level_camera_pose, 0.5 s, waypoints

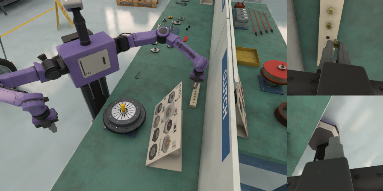R -468 716 456, 0 100 1, -91 0 -41, 0. L 355 854 896, 0 100 0, -93 0 37, 12. Base. Camera 927, -2 73 69, 100 2 0
R383679364500600501409500459000 L589714474500600500407500537012 B500500500

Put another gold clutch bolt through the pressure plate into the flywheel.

L539693464500600500417500555000
